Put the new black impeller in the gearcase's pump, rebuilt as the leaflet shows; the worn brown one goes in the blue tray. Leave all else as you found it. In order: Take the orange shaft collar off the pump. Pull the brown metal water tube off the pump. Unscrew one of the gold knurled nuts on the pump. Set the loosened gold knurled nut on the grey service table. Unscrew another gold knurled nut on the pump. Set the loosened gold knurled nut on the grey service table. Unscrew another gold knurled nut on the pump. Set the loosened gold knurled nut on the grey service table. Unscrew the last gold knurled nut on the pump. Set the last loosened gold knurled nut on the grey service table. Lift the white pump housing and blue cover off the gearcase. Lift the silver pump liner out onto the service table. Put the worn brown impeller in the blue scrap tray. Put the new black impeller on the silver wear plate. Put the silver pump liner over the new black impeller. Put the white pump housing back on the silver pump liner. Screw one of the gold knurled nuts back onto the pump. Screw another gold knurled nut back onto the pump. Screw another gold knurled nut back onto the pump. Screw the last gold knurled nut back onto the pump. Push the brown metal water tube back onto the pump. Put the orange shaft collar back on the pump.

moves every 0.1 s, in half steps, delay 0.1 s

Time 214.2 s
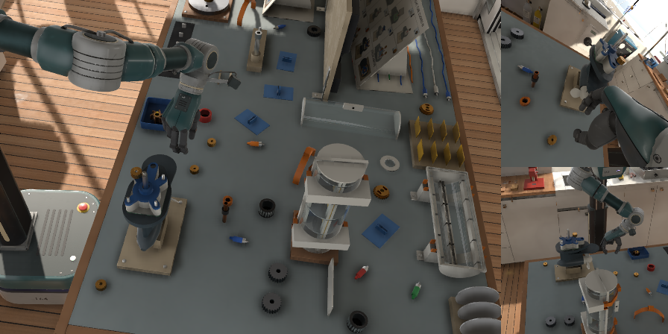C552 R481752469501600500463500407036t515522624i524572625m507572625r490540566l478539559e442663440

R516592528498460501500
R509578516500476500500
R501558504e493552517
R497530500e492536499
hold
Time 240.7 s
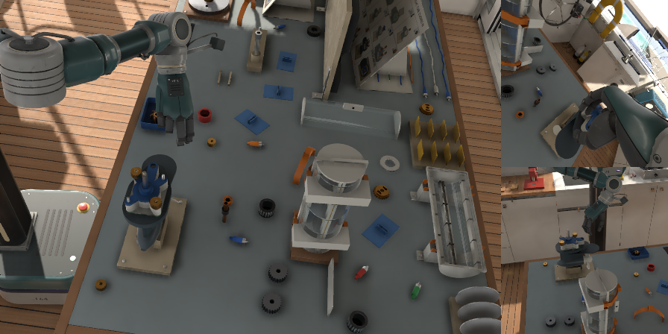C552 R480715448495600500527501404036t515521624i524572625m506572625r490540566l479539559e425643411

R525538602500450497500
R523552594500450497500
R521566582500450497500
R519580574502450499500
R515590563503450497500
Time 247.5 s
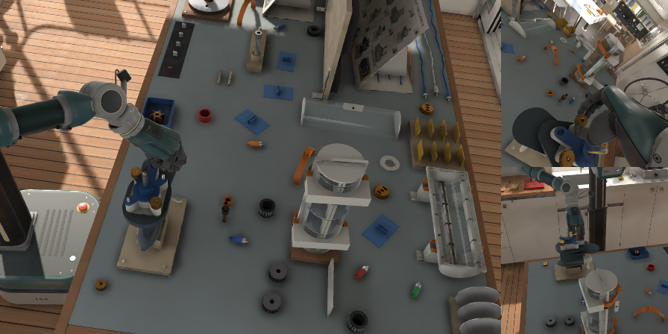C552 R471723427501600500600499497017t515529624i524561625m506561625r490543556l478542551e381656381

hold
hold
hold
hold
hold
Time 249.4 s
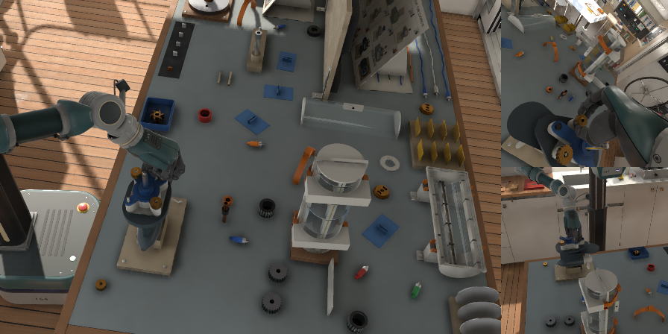C552 R471726425500600500600500497017t515529624i524561625m506561625r490543556l478542551e380657381

R500504503
R500508503500506500500
R497506503500540500500e524506506
R497502503500576500500
R497500503500566500500e542508511
R497500503500530500500
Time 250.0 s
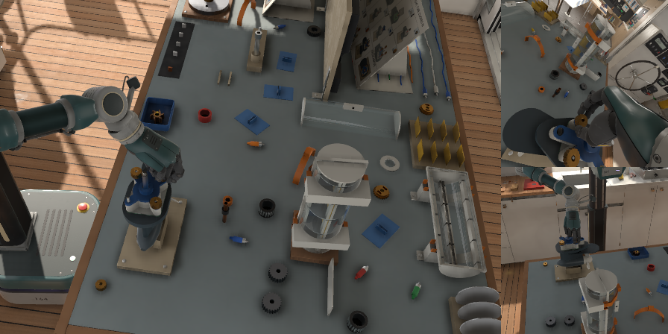C552 R471727425500600500595500469017t514529624i524561625m506561625r490543556l478542551e385657382

R497500503
hold
Rt503516496
Rt501507498i499497499m500496498
Rt500499500i500501500m500501500
Rt500499500
Rt500499500i500502500m500501500
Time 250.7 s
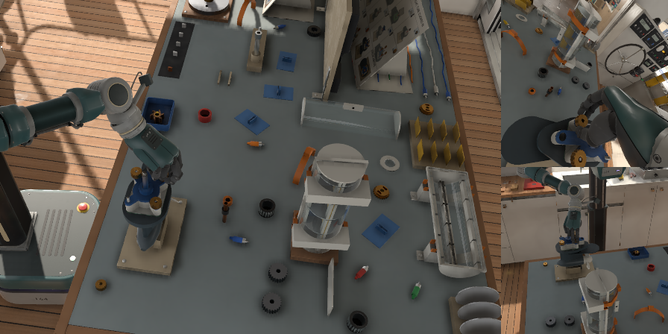C552 R471727425500600500590500457020t513527624i524562625m506563625r490543556l478542551e388658383

Rt500498500i500502500m500502500
Rt500497500i500503500m500503500
hold
Rt501500500i500502500m500503500r500499501l500499501
R495496494491500508500r500499502
R490492482479500521500t502501500i500501500m500501500r500498506l500499504
R500492476480500520500t501501500i500501500r500499504
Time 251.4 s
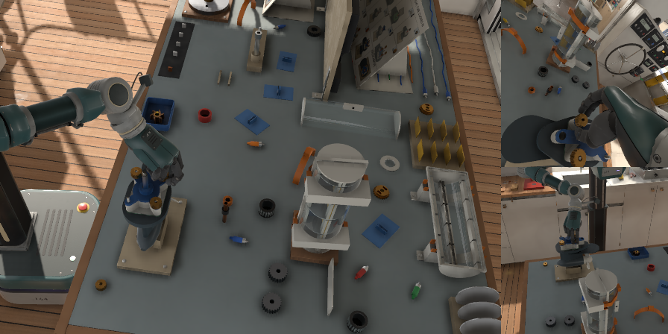C552 R471727425498600498590501457027t513525624i524566625m506567625r490542557l478541551e389658383

R514496477
R527498506r500500502l501498503
R532498552t501500500l501498503
R512498572r500500502l501499503
R481496564500500497500t512506500r500500502
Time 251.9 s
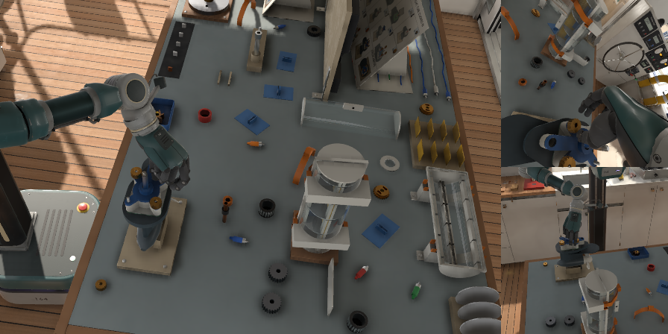C552 R474727423488599489590506456031t505521624i524567625m506568625r490541562l479539557e397656387

R456498507t508508500r500500502
R445500442t501502500r500500502l500500501
R473500426l500500501
R515502450m499494498r500499501
R546498508r500499501e547490520
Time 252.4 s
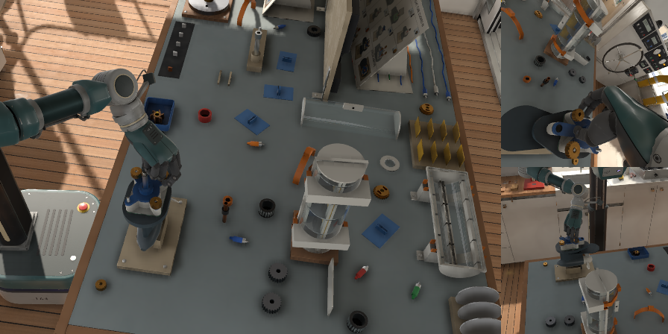C552 R468727422489599489590505457028t516527624i525570626m506569626r490541565l479539559e390657384

R551498559e576484535
R519498571
R480496560t510508500
R452498502t505507499
R443498441t501502500
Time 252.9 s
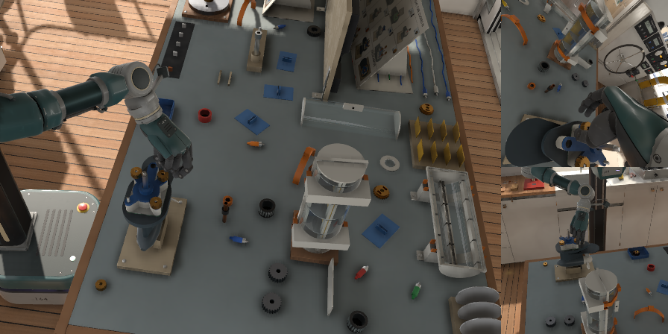C552 R474727431489599489590505457027t514525625i524567625m506567625r490540566l479539559e401655389

R473500426m500499500
R515502450i499498500m500494499
R546500508i499497500m500499500
R551500559
R519498571
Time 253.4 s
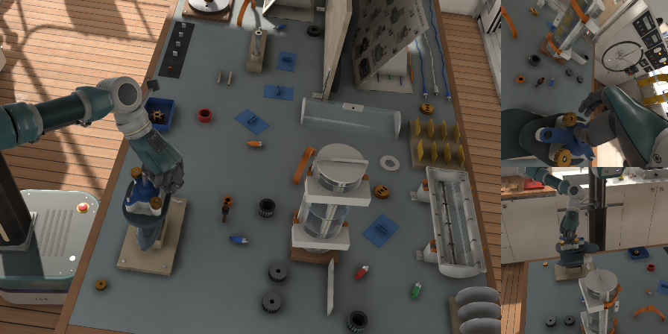C552 R472727421489599490590505456027t515526625i524567625m506567625r490540566l479539559e394656385

R480494560t511508500
R452498502
R443500441t501502499
R473500426t499500500
R515502450m499494499
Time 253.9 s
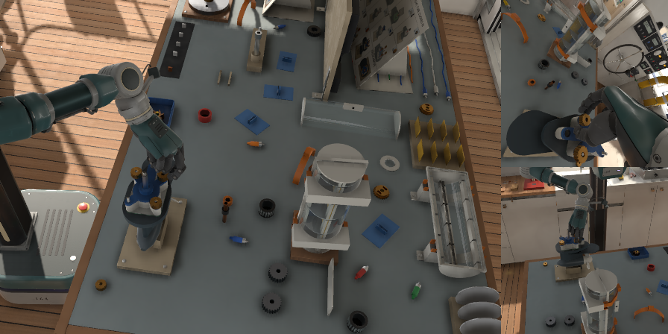C552 R469727426490599489590504457029t516527624i524570626m507572626r490540566l479539559e393657385

R545500506m500499500e543488519
R551500559
R519496571
R480494560t511508500
R452498502t506508499
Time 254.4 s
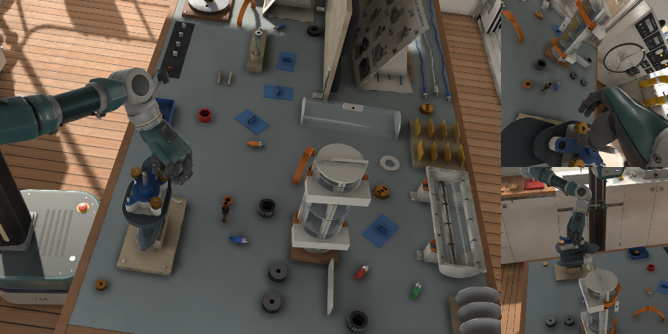C552 R475727428489599489590505456032t511520625i524567626m506567625r490540566l479539559e400655389

R443500441t501502500
R473500426
R515502450t499499500m499494498
R545500506m500499499
R551500559
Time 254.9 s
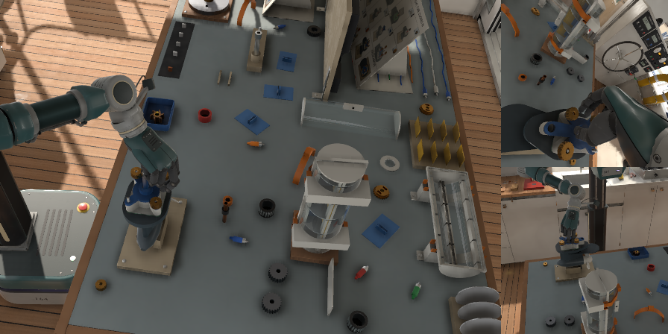C552 R470727419490599490590505456027t516526625i524568626m506567625r490540566l479539559e390657384

R519498571
R480494560t511508500e515492508
R452498502
R443498441t501502500
R473500426
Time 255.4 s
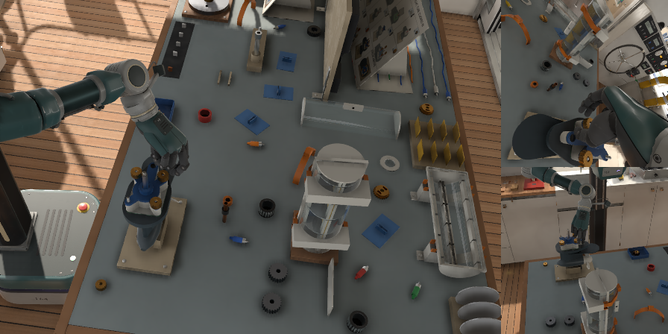C552 R471727431489599489590505457027t516526625i524567626m507569625r490540566l479539559e398655387

R515502450m499494499
R548498506m500499500
R551500559
R518500572
R479496561t511507500
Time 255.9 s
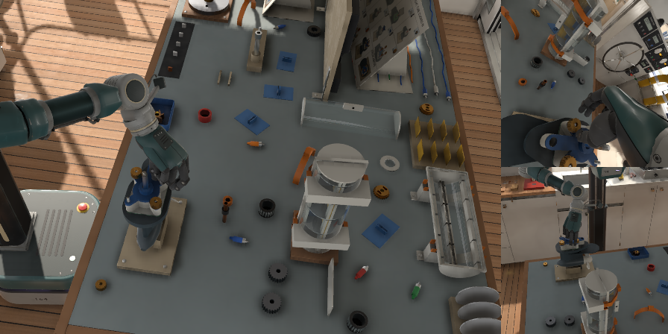C552 R474728424488599489590506456033t505520625i524567626m506567625r490540566l479539559e398656387

R452498502t506507499
R445498439t501502500
R476498426
R515502450m499494499
R545500506t499499500e543488519
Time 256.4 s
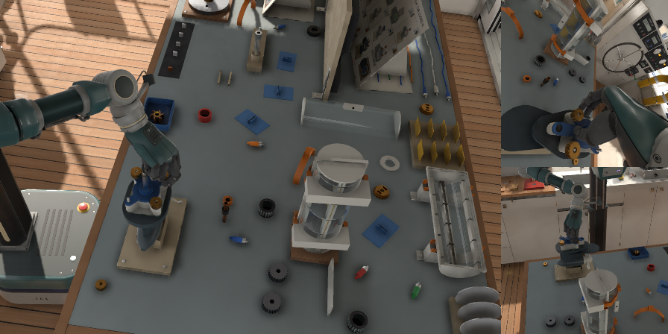C552 R468727422489599489590505457028t516527625i524570626m507569625r490540566l479539559e390657384

R551500559
R519498571
R479494558t511508500m500501500
R452498502t506508499
R443498441t501502500
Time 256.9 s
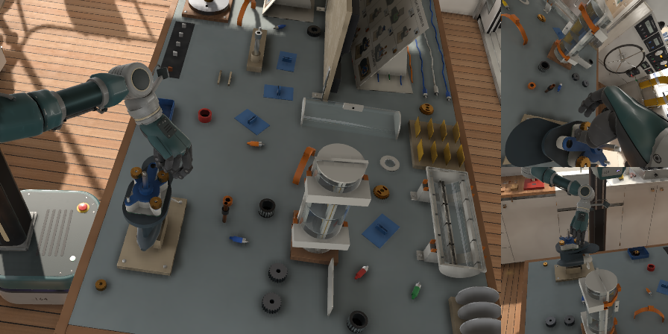C552 R474727431489599489590505457028t514524625i524567626m506567625r490540566l479539559e401655389

R474500427m500498500
R516502452m499494499
R546498508
R550500557
R518500569m500501500
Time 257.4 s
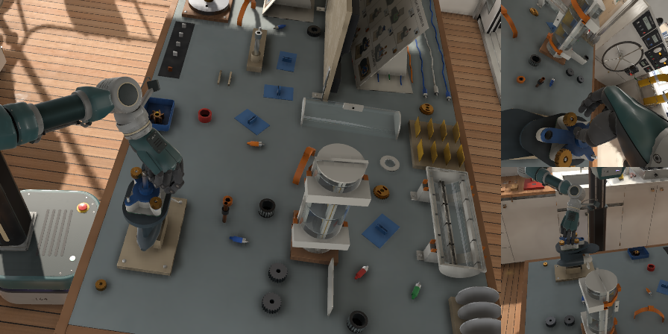C552 R472727421489599490590505456027t515525625i524567626m506567625r490540566l479539559e394656385

R480496560t511508500m500501500e515492508
R452498502
R443498441t501502499
R474500427
R516502452m500494499
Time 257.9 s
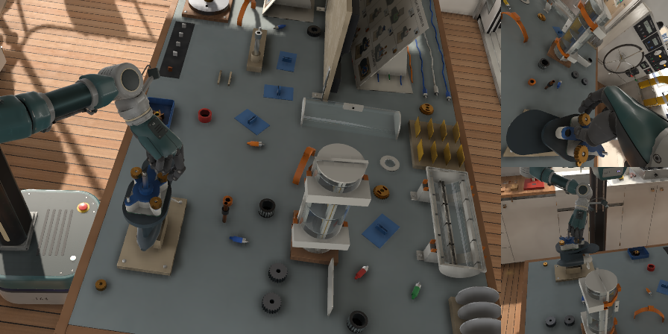C552 R469727426490599489590504457030t516527625i524570626m506572627r490540566l479539559e393656385

R546500508m500498499
R550500557t499500500
R516500571
R480496560t512507501
R454498503t507507500m500501501
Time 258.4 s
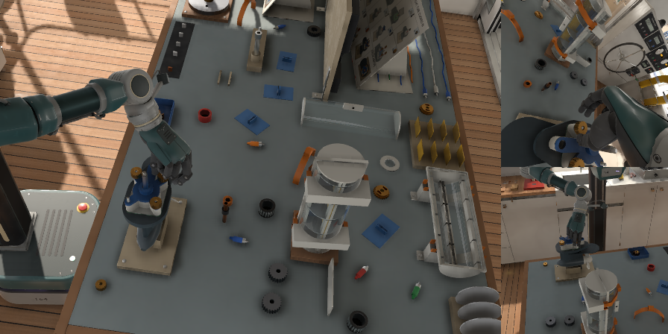C552 R475728428489599489590506456032t510520625i524567626m506567625r490540566l479539559e400656388

R443498441t501502500e420504463
R473498426m500499500
R515502450m500494498
R545502506m500498499
R553500558
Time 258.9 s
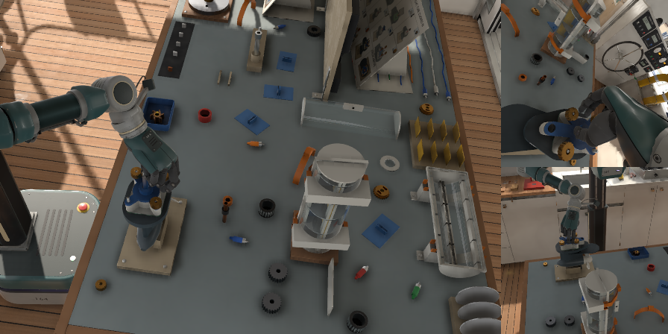C552 R470727419490599490590505456027t516526625i524568626m506568625r490540566l479539559e391656384

R535498562
Rt511508500
R505496509t508513499
Rt502504499
Rt499500500
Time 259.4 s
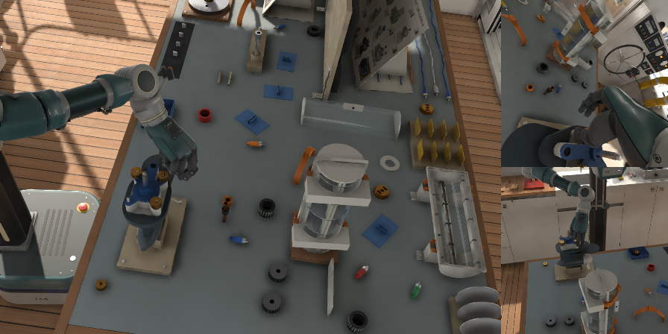C552 R478728429489599489590505456026t516526625i524567626m506567625r490540566l479539559e402655389

R496498501m500501500
hold
R497498503
hold
hold
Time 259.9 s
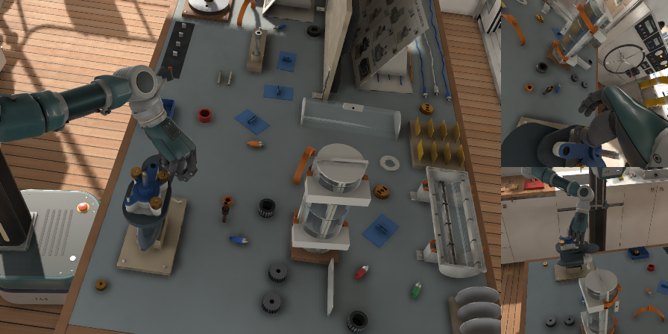C552 R477727428489599489590505456026t515527625i524567626m506568625r490540566l479539559e401655389

R473500515
R452500521
R445500482
R453500437
R488502434m499494499
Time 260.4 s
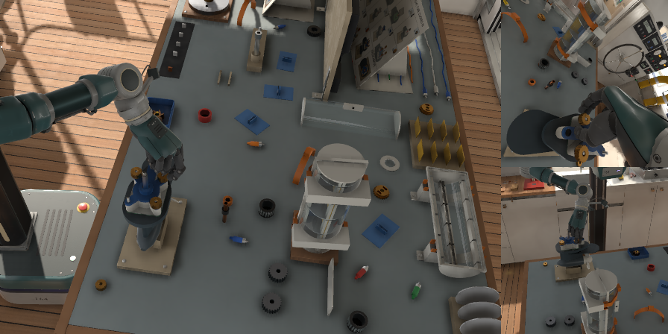C552 R469727427490599489590504457030t515527625i524569626m507573626r490540566l479539559e396656386

R527502464
R551500522m500499500
R545500564e571486533
R507496568
R470492548t511509500
